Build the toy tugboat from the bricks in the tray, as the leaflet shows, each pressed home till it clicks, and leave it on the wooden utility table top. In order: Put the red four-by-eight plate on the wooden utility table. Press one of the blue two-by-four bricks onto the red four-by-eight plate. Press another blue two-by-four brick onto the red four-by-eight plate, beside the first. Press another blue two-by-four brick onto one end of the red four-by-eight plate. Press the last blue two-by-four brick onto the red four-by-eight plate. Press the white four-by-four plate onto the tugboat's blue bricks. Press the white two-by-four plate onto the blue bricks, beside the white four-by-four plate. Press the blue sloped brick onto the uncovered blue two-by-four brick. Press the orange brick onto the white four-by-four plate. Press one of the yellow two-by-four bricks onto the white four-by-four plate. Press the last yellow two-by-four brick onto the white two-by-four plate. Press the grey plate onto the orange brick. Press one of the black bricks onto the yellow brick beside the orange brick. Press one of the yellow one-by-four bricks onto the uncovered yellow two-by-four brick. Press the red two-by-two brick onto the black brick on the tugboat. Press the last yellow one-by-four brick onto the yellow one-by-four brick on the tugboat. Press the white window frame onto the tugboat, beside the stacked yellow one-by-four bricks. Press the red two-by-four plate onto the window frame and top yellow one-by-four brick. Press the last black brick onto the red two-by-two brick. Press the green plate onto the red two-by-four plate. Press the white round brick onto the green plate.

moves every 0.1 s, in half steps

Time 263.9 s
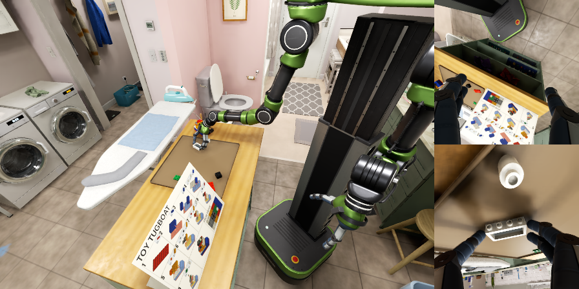C540 R458716507462582456568492427069t500456646i512542647m488541647e560640475 L577655335476592531494531405126t500575645i512426647m488426647e651641381

R504506498t500505500i500495500m500495500
Ri500495500m500495500
Ri500495500m500495500
Rt500505500m500495500
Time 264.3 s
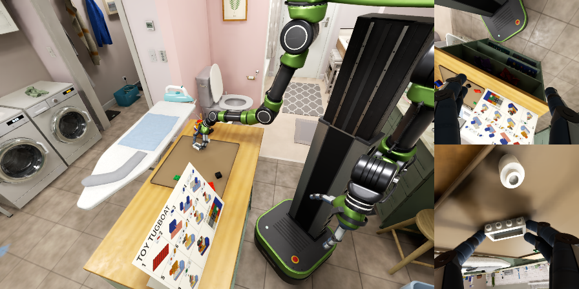C540 R458716507462582457567492427064t500456646i512539647m488536647e560640475 L578655335476592531494531405126t500575645i512426647m488426647e651641381

Ri500495500m500495500
Rt500501500i500495500m500495500
R505504496m500495500
Ri500495500m500495500
R504502498t500501500i500495500m500494500
R504500498t500501500i500495500m500494500
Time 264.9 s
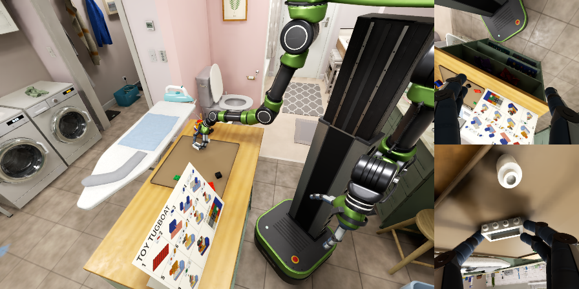C540 R458716507463582456568492427061t500455645i512536647m488530647e560640475 L578655335476592531494531405126t500575645i512426647m488426647e651641381

R503498500i500495500
R503496500t500501500i500495499m500493499
R503490500i500494499
R503482500i500498500m500498499
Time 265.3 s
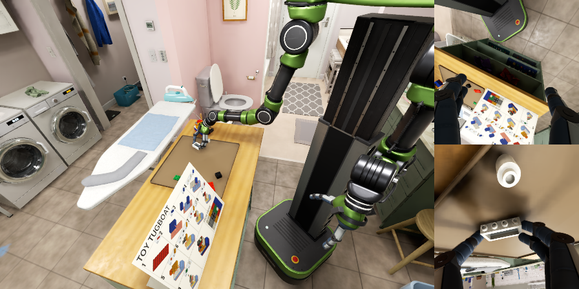C540 R458715506463582456568491427058t500454645i512531646m488527647e560640475 L577655335476592531494531405126t500575645i512426647m488426647e651641381

R503474500t500506500i500498500m500497499
R503468500t500511499i500496499m500494498
R503472500t500514499i500492498m500491498
Rt500512499m500490497
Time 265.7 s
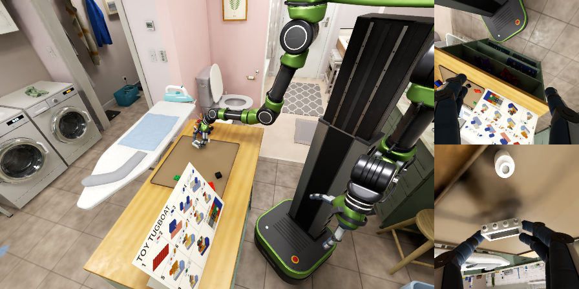C540 R458711506463582456567491427057t500456645i512531647m488528647e562640474 L577655335476592531494531405126t500575645i512426647m488426647e651641381

Rt500512499i500491498m500488497
hold
hold
R501474498503498500500
R500454493510494497500
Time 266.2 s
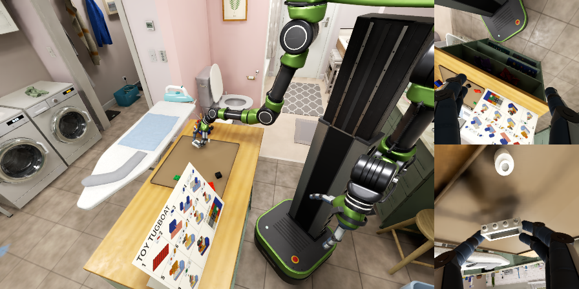C540 R458710506463582456568491427056t500456645i512531646m488528647e562640474 L577655335476592531494531405126t500575645i512426647m488426647e651641381

R497454476531480488500
R496470458553468481500
R492486445571456477500
R492494443579450478500
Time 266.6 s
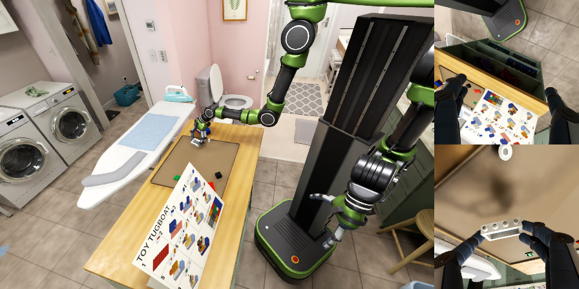C540 R458705502476593472577501436056t500456645i512531646m488528647e563641471 L577655335476592531494531405126t500575645i512426647m488426647e651641381

R492496443583446480500
R493498441582444482500
R496498440580444484500
R499500440581444486500
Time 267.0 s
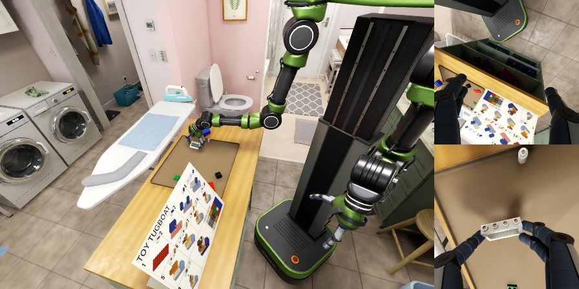C540 R456705493489599512593514467056t500456645i512531646m488528647e563641466 L577655335476592531494531405126t500575645i512426647m488426647e651641381

R501502437583446488500
R500502434583446490500
R500500431581448494500
R502504432574450496500
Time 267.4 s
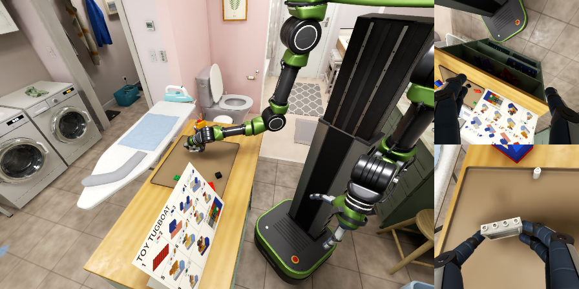C540 R456705484485584552599515504056t500456645i512531646m488528647e566641463 L577655335476592531494531405126t500575645i512426647m488426647e651641381

R501516447554462499500
R502532467534476500500
R500542486
R501544496
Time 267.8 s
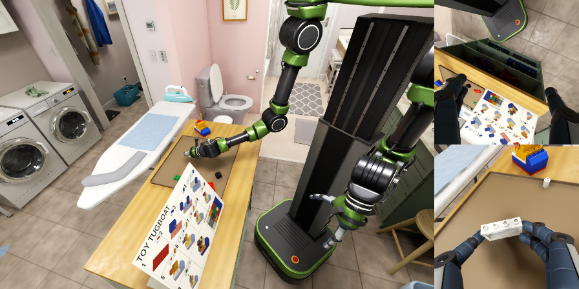C540 R456708477476569568597511524056t500456645i512531646m488528647e565641461 L578655335476592531494531405126t500575645i512426647m488426647e651641381

R500536500
R502524501
R503514502500500500500
hold
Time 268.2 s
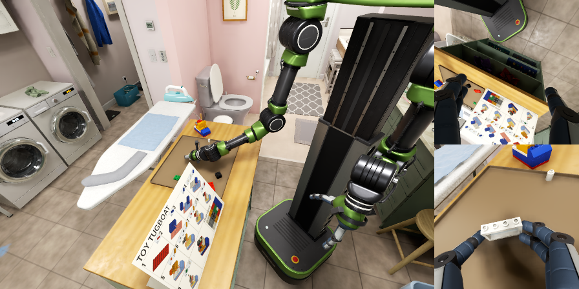C540 R456714477475569568596511524056t500456645i512531646m488528647e563641460 L577655335476592531494531405126t500575645i512426647m488426647e651641381

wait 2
Rt500509500i500493499m500491498
Rt500503500i500498500m500497500
Rt500499500i500501500m500501500
Rt500498500i500502500m500502500
Rt500497500i500503500m500504500
